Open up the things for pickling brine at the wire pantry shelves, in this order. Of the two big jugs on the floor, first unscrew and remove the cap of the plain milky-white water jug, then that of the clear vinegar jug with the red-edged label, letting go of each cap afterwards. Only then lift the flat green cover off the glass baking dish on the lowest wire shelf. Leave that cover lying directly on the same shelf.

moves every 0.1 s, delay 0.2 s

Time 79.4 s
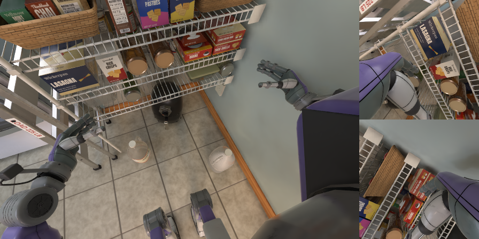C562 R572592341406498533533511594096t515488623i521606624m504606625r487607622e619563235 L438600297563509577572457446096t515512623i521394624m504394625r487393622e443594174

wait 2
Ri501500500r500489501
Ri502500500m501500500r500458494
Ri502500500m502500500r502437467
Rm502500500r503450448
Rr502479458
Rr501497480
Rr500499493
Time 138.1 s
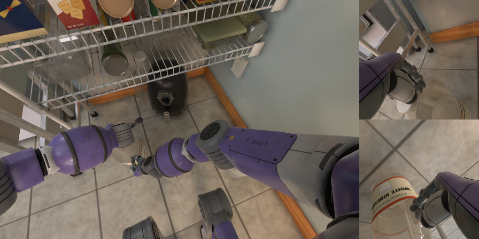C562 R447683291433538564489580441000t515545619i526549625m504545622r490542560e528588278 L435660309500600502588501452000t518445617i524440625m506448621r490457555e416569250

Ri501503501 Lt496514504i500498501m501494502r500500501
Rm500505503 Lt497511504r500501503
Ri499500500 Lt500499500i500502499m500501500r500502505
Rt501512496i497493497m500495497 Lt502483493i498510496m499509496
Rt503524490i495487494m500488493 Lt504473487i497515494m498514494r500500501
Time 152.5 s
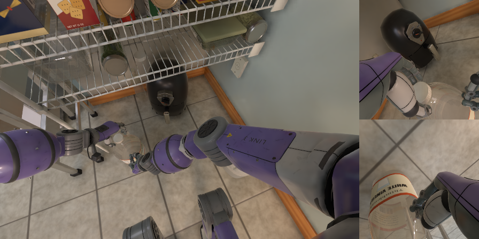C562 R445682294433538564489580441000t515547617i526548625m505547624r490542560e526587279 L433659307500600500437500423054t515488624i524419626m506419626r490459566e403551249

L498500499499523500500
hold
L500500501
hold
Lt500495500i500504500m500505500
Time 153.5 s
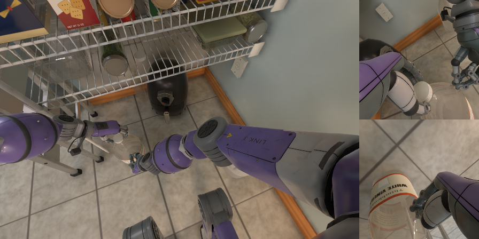C562 R445682294433538564489580441000t515547617i526548625m505547624r490542560e526587279 L432659307500600500413500452042t516482624i524425626m506425626r490459566e407553254

Lt500499500i500502500m500502500
Lt501488498i499506499m500506498r500500499
Lt502477494i499511497m500511496r500500497
Lt502471492i498514496m500514495
L500501500t502473492r500500497
Rm501503501 L500502500t502472492i498515497m500515495r500500497e499504497
L500503500500499500500e499505496
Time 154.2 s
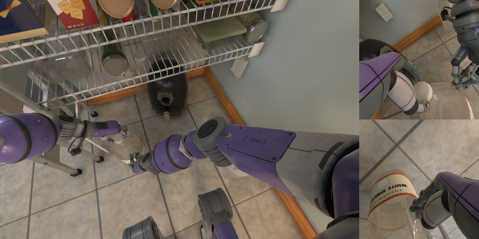C562 R445682294433538564489580441000t515546617i526548625m505547624r490542560e526587279 L432659307500600500412500452036t515479624i524428625m506428625r490459563e407553254

Rt495493502 L500504500500496500500r500500497e499504495
L500504500500487500500e495501492
L500504500500471500500r500499497e488498486
L500504500500458500500
L500503500500452500500
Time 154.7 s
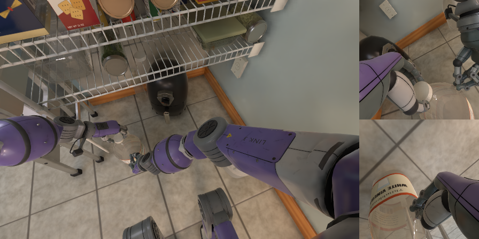C562 R445682295433538564489580441000t516546617i526548625m505547624r490542560e526587279 L432660308500600500421500439036t515480624i524429625m507429625r490459559e404553250

L500503500500451500500t503471492m499513496r500499499
L500504499500451500500
L499504499500452500500
L499503499500451500500e510525494
L500503499500450500500
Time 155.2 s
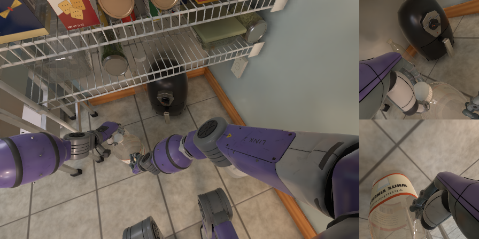C562 R445682295433538564489580441000t516546617i526548625m505547624r490542560e526587279 L432659308500600500497500400036t514480624i524430625m506429625r490458556e401558242

L500504499500451500500t505470491r500499499e522523508
L500504498500451500500e526521513
L500503498500452500500e529521515
L501503499500450500500
L501503499500451501500e535518517
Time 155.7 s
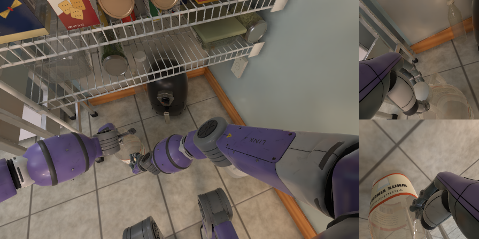C562 R445682295433538564489580441000t516546617i526549625m505547624r490542560e526587279 L432659308500600500578500437036t515480624i524429626m506429625r490457555e412569246

L501503498499460501500
L501500499499479500500
L501498499
L501495499500499500500
L500494500t500471492i498515496
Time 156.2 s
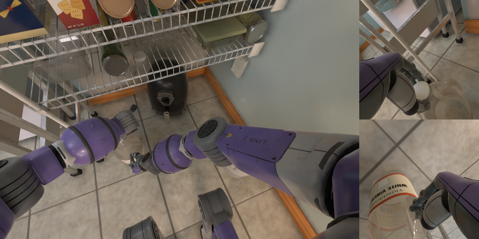C562 R445682294433538564489580441000t516546617i526549625m505547624r490542560e526587279 L432659307500600500600500498036t517479624i524429626m506429625r490457555e423575251

L500496500
hold
hold
hold
R508496495t495492503i502506502m499505502 L500495500
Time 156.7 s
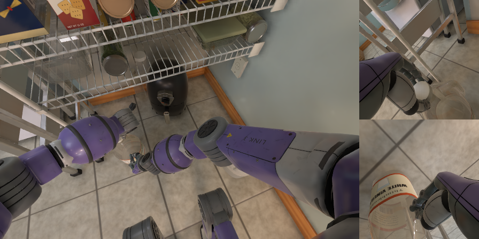C562 R445682294433538563489580441000t516546617i526549625m505547624r490542560e526587279 L432657307500600500600500498036t516479624i524429626m506429625r490457555e422574251

R519490489t494484504i503514503m500513503r500499502 L501489501
R535486495500503499500t494473504i501521503m500523503r500499505 L506483503500504501500
R548485507499505497500t498475502i501522501m501521500r500499505 L512481505501508502500e495492505
R553485516499506497500t501484501i499517499m501517499 L519485507502513504500e499493507
R555486520499507497500t502494501i498507498 L526488510503518505500e504495508
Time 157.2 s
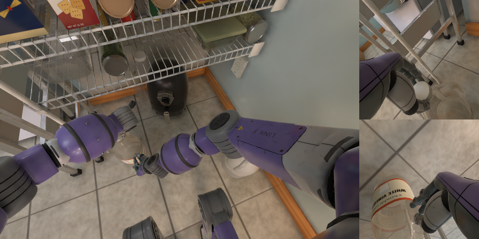C562 R457677293436539566489580441023t510526621i528565629m505564627r490541564e541585289 L434651308499600501600501494036t516479624i524429626m506429625r490457555e420572252

R555487522498507497500t502499501i497503498m500504500r500500501 L530490511504521505500e507497508
R554487523498507496500t502501501 L529490511504521504500e507496508
R554487524499507496500t502501501 L529490511503520504500e507496508
R551487524501507495500t501501501 L528491511503519505500e507496509
R551486527503507493500t501501501i499500500 L528491511504520505500e507496509
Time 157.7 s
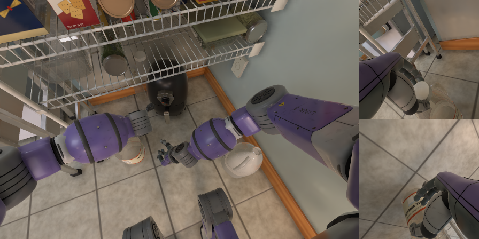C562 R487670304447545572487579440045t513516623i525576626m506576626r490540566e566575298 L448645314492599509591511460036t516479624i524429626m506429625r490457555e423569256

R549485530504507492500 L529490511504521504500e506495509
R545485532505507492500m501499500 L527490511504520504500e506494509
R545485534506506490500t501501501i499499499 L528490511504520505500e507494510
R543485535507506489500 L527490511504519505500e507493510
R543485535507507489500 L528491511503520504500e507493509
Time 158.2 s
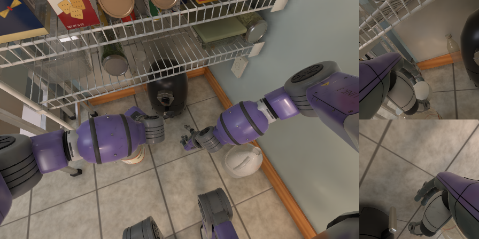C562 R515662321463546581491584447044t514517624i524576626m506576626r490540566e581562303 L464639321488597520568522430036t516479624i524429626m506429625r490457555e427566262

R544485535507507489500 L528490511503521504500e506492509
R542485534507506490500 L527491510504519504500e506491509
R534488527506505492500e513490497 L521493509503515504500
R525492519504504494500 L515495506502511503500
R513496510 L507497503501506501500
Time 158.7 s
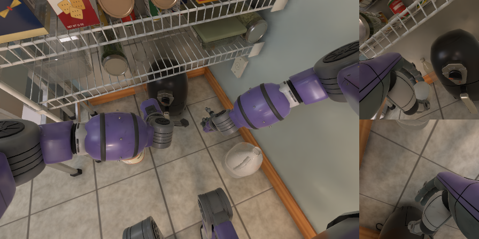C562 R539653340482541590503591459042t515518624i523575625m507575626r490540566e589552303 L479634327489595530536532412036t516479624i524429626m506429625r490457555e431562267

R504498504501501499500
L500500500t500471491
hold
L500500500
hold
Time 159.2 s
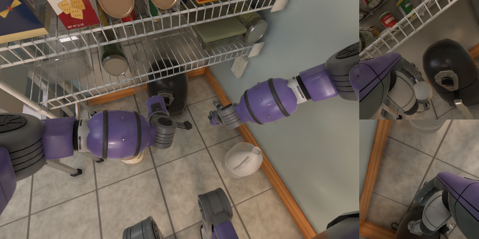C562 R544651344486539591505592462042t515518624i523575625m507575626r490540566e590552303 L482633329489594532528534410036t515479624i524429626m506429625r490457555e431561267

R499499500 L500498500e498504496
R499495500e503499495 L500494500e496512485
R500488500e506495491 L500488500t503471492e497514476
R501482500501500500500e506489489 L500482500e500509473
R500478501e505485489 L499478500501500500500e503504473
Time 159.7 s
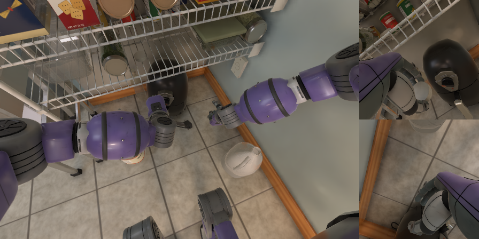C562 R543651344486539591505592461042t515518624i523575625m507575626r490540566e591552301 L482632329489594532529534410036t514479624i524429626m506428626r490457555e430567262

R500473501e506481490 L499474500e504500473
R500474500e505480491 L500475500e506496477
R499478500e502481492 L500478500e508492482
R500480500e500482493 L500480501e508489484
R500479500e500481493 L500479501t504471491e509488485
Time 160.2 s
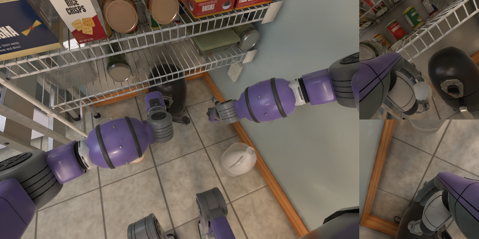C562 R542650349486538591505593462042t515518624i523575625m507575626r490540566e592554300 L480631333489594532528534410036t514479624i524429626m506428626r490457555e431578253

R499480500e499482493 L500480500e509487486
R499482500e499483494 L500481499e509487486
R501480500e500482494 L500480500e510487486
R501480500e500481494 L501480500e510487487
R500482500e499483494 L501482500e510486489
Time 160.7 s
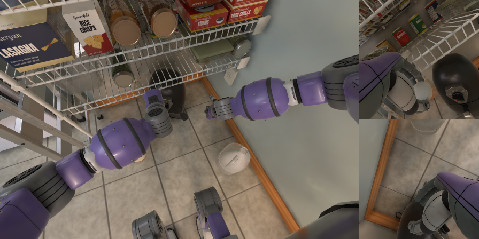C562 R540652353486538591505593462042t515518624i523575625m507575626r490540566e591557300 L478633337489594533528534410036t515479624i524429626m506429626r490457555e434583249

R499482500e499483494 L500483500e510486489
R500481500e499483494 L500481500e511487488
R500481500e500483494 L500481500e512487488
R500481499e500483494 L500481500e513487487
R500482499e500484494 L499482499e514488487
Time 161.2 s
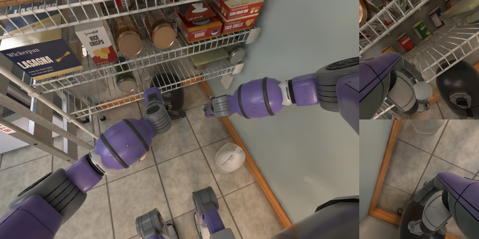C562 R539653356486538591505593462042t515518624i523575625m507575626r490540566e589560300 L477635341489594533528534410036t516479624i524429626m506429626r490457555e439588247

R500483500e499485494 L500483499e516488486
R500488499e497488494 L501488499e518489487
R501493499e499494494 L501493500e518496488
R501498499499500500500e501500496 L500498500500500500500e514503491
Le507504495
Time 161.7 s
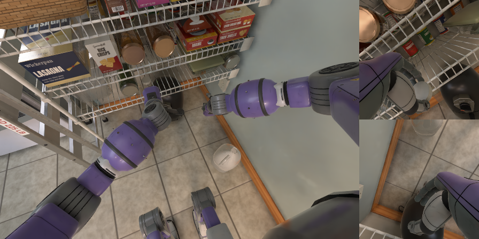C562 R538656359486538591505593462042t515518624i523575625m507575626r490540566e587564300 L476638344490594533528534410036t516479624i524429626m506429626r490457555e447594243

hold
L500499500
hold
L499500502
L497502507
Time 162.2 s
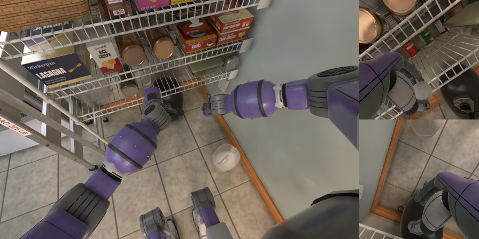C562 R538657359486539591505592462042t515518624i523575625m507575626r490540566e587565300 L476638344490594533528534410036t516479624i524429626m506429626r490457555e448595241

L495504514
L492506522
L490507526
L489507527
L490506527
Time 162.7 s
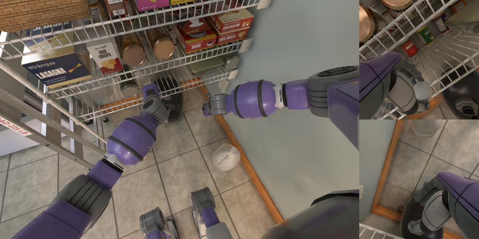C562 R538657359486539591505592462042t515518624i523575625m507575626r490540566e587565300 L472641352489594533528534410036t516479624i524429626m506429626r490457555e451592248

L491504525e503482526
L492503521e500481524
L493503514e501486517
L497504507e502492510
L499503504e501495506
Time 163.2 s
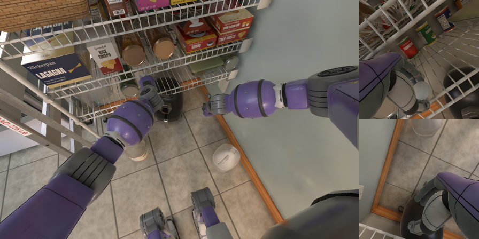C562 R538657359486539591505592462042t515518624i523575625m507575626r490540566e587565300 L467644365489594533528534410036t516479624i524429626m506429626r490457555e453584260

L499503502e501496504
L499501501e500498502
hold
L500500500
hold
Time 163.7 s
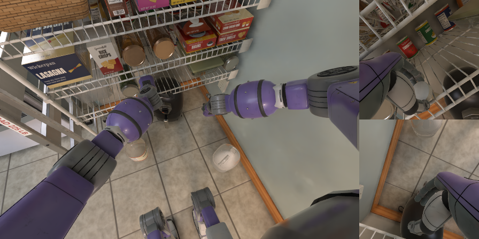C562 R538657359486539591505592462042t515518624i523575625m507575626r490540566e587565300 L467645366490594533528534410036t516479624i524429626m506429626r490457555e453582262

Lt501481495i498510497m501509497
Lt500495499i500502499m500502499
Lt500501500i500499500m500499500
Lt500501500i500499500m499499500
Lt500501500i500498500m500498500
Lt500502500i500498500m500498500
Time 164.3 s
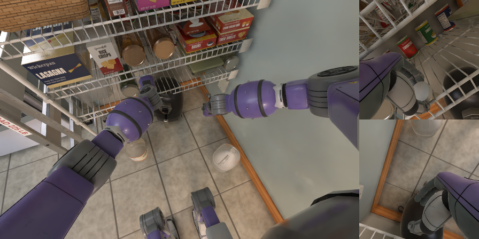C562 R538657359486539591505592462042t515518624i523575625m507575626r490540566e587565300 L467645366490594533528534410040t515482624i524427625m505427626r490457555e453582262

Lt500506500i500493500m500493500r500501503
Lt500505500i500495500m500495500r500501505
Lt500502500r500501505
Lr500501505
L500499500m501500500r500501505
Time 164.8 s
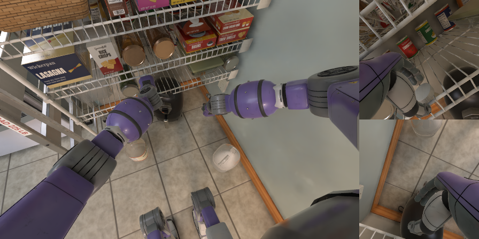C562 R538657359486539591505592462042t515518624i523575625m507575626r490540566e587565300 L467645366490594533528534410051t515487624i524421625m506421626r490458560e453582262

L500497499r500501504
L502496495r500501503e491501497
L505495487e484505492
L509494478e482510485
L511494471
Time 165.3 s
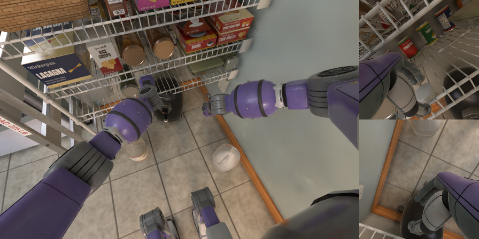C562 R538657359486539591505592462042t515518624i523575625m507575626r490540566e587565300 L468643363489594533528535411050t515486624i524421625m507421626r490460566e449583260

L512492469
L513491467
L512492470
L510493475
L507495484
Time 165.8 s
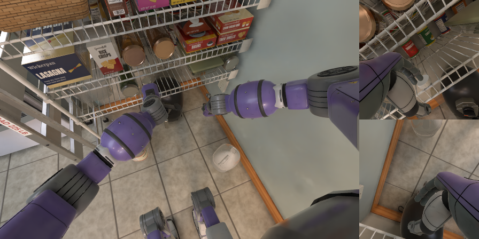C562 R538657359486539591505592462042t515518624i523575625m507575626r490540566e587565300 L475639346490594533528534411050t515486624i524421625m507421626r490460566e442590248

L503498492e496500498
Le497498502
hold
L501500500
hold
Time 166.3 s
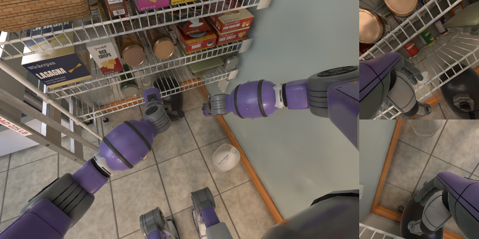C562 R538657359486539591505592462042t515518624i523575625m507575626r490540566e587565300 L476638342490594533528534410050t515486624i524421625m507421626r490460566e440591246

hold
R502495503501500499500 L496498493501497498500
R505487507 L490495483504493495500
R509477513501499498500 L483491469508487492500
R512469517502499497500 L477487459512482489500
R514466519502499497500 L475486454513481487500e486512451
R515465520502499496500 L473486452513480486500e487508450
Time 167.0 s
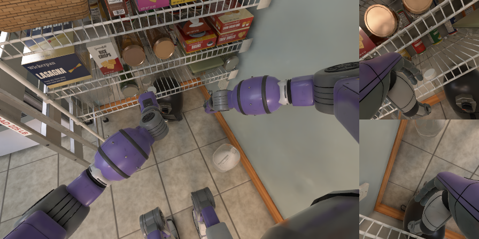C562 R541649363486538592508593463042t515518624i523575625m507575626r490540566e591559301 L471634332493592539544538419050t515486624i524421625m507421626r490460566e436596232

R513470517502499497500 L473485452513479486500e491505450
R509478513502500498500 L474486452513479487500e494502452
R505488507 L475487453513479487500e495499454
R502495503 L474486453513479487500e497497455
L478488460511482489500e498495463
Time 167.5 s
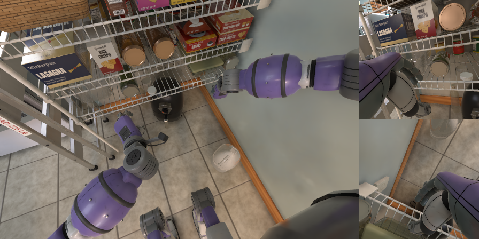C562 R547634372487535593513593467042t515518624i523575625m507575626r490540566e596551301 L457626307497581559579538452050t515486624i524421625m507421626r490460566e431598205

R500500500 L484491469508486492500
L490495482505492496500
L496499494502497499500
hold
hold
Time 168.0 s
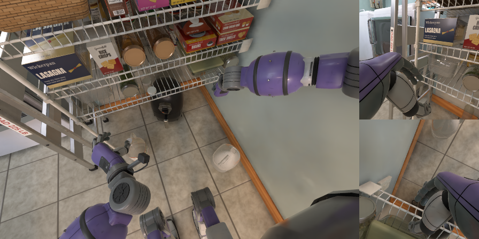C562 R548633372487535593513593467042t515518624i523575625m507575626r490540566e596551301 L448620290493571570593530479050t515486624i524421625m507421626r490460566e430596192

R497501506
R494501513
R491502521499500499500
R489502527
R488502528499500500500
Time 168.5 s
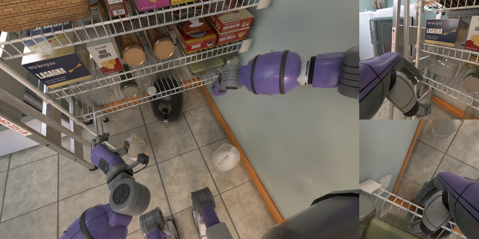C562 R546634376487535593513593466042t515518624i523575625m507575626r490540566e592552304 L448620291493571570593530479050t515486624i524421625m507421626r490460566e430596192

R488503528499500500500
R488504528499500499500
R489505525
R494507515499500500500
R498509506
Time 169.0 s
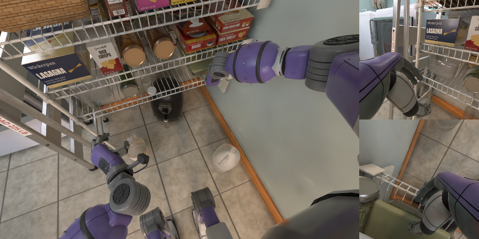C562 R539636391488537592514592464042t515518624i523575625m507575626r490540566e577555310 L448620291493571570593530479050t515486624i524421625m507421626r490460566e430596192

R499509501
R500506500
R500505499
Rt500506500
Rt500507499
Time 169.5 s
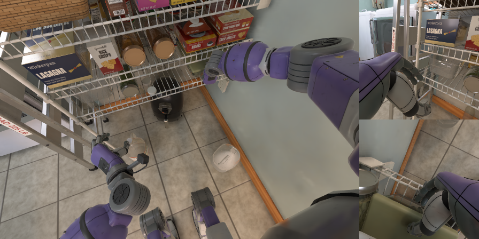C562 R538639394488537592514592464047t515514625i523575625m507575626r490540566e574557311 L448620291493571570593530479050t515486624i524421625m507421626r490460566e430596193

Rt500509499
Rm499502500
R501503498t500510499
R502503496t500511499
R503503493t500512499
R503503491t500513499m500502500
R504503491
R504502490t500514498m501500500
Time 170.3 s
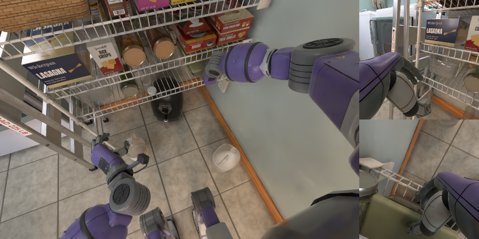C562 R539639393487537592514592464047t515514625i523575625m506576625r490540566e576557310 L448620291493571570593530479050t515486624i524421625m507421626r490460566e430596192

R504502490t501515498
R504502491m500499500
R504502492t501515498
R503502493
R503500495
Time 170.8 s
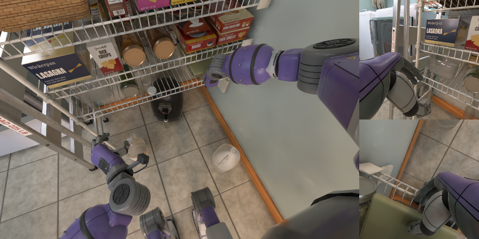C562 R540638389487537592514592464044t515516624i523575625m506576625r490540566e580556309 L448620291493571570593530479050t515486624i524421625m507421626r490460566e430596193

R502497497t501514498
R501495498
R501495499t501510498
R501497499t500506499
R501499499t500502499
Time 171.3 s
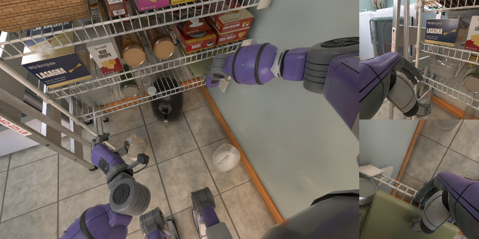C562 R541636388487538592514592464035t515525624i523575625m506575625r490540566e582555308 L448620291493571570593530479050t515486624i524421625m507421626r490460566e430596192

Rt500499500
Rt500498500
Rt500498501i500497500m500497500
R500500500503500501500t500499501i500499500m500499500
R500501501506500502500t500507499i500495499m500495499r500500498
R500501501510500504500t500497501i500498500m500498500r501500500
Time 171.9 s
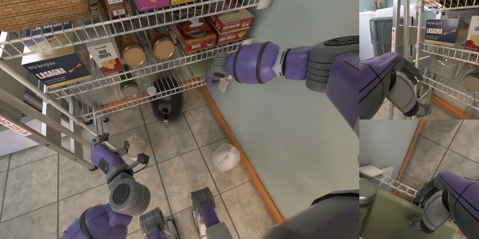C562 R541636388487536592514593466034t515525624i523574625m506574625r490540566e583555308 L448620291493571570593530479050t515486624i524421625m507421626r490460566e430596192

R499502501513500505500
R499502501514500505500t500494501r500500501
R499502501514500505500
R500502500514500506500
R500502500513500505500
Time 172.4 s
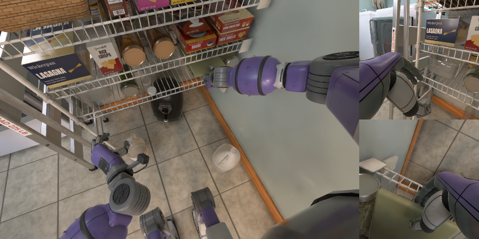C562 R541636389486513598505599487035t515522625i523572625m506572625r490540566e585561303 L448620291493571570593530479050t515486624i524421625m507421626r490460566e430596192

R500501501511500504500
R499501501508500503500
R500501500505500502500
hold
hold
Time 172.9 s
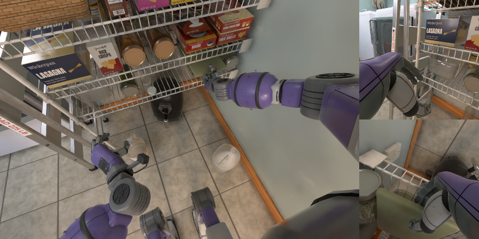C562 R540635389485495599498600505035t515522625i523572625m506572625r490540566e585568298 L448620291493571570593530479050t515486624i524421625m507421626r490460566e430596192

hold
Rt500507500i500495500m500494500
Rt500512500i500489500m500489500
Rt500513500i500488500m500488500
Rt500504499i500498499m500498499
Rt501513495i499495498m500495497r500500498
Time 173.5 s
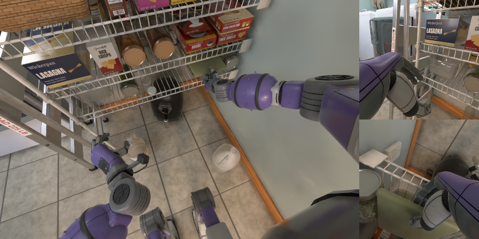C562 R541636389485494599498600505016t515531625i524562626m506562626r490540566e585569298 L448620291493571570593530479050t515486624i524421625m507421626r490460566e430596192

Rt503524490i498491496m500490495r500500497
Rt504531486i498486495m499486494r500500497
Rr500500497
Rt504530486m499487494r500500497
Rr500500497
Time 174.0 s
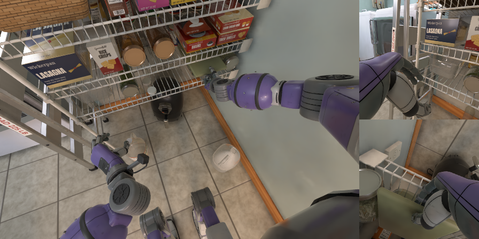C562 R541635389485494599498600505010t515534623i523560624m505560624r490540563e585568298 L448620291493571570593530479050t515486624i524421625m507421626r490460566e430596192

R500500499r500500497
R500499499502500501500i498487495r500501497e501499501
R500496500504500502500
R500493500506499502500
R500491500507500503500r500501498
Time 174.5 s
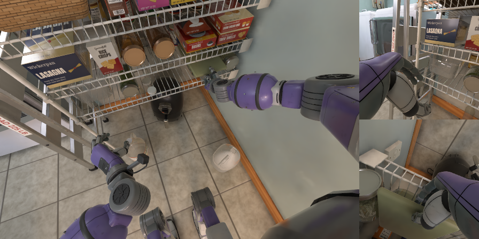C562 R541634389486492599497600508010t515535623i523560624m506560624r490541558e586568298 L449620290493571570593530479050t515486624i524421625m507421626r490460566e430596192

R499492500508500503500
R499492501508500502500
R500495500505500502500
R500496500503500502500
R500498500
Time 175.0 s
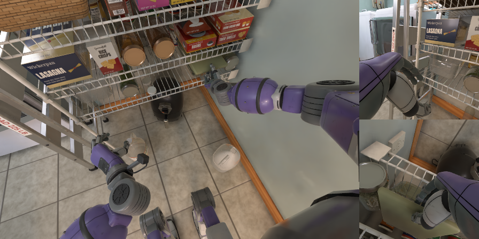C562 R540630389486480597493598519010t515534624i523560624m506560624r490542556e587570296 L449620291493571570593530479050t515486624i524421625m507421626r490460566e430596192

R500499500502500500500
hold
R500500500
hold
R496500498
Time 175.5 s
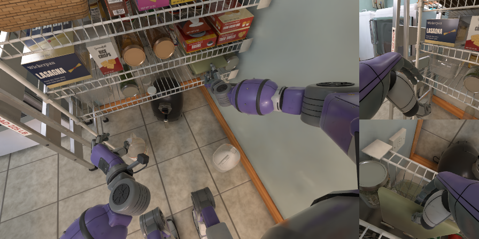C562 R540630389486478596492597521010t515534624i523560624m506560624r490542556e587571296 L448620291493571570593530479050t515486624i524421625m507421626r490460566e430596192

R490500495
R481500491
R473500487t503530486r500501500
R469500484
R468500484
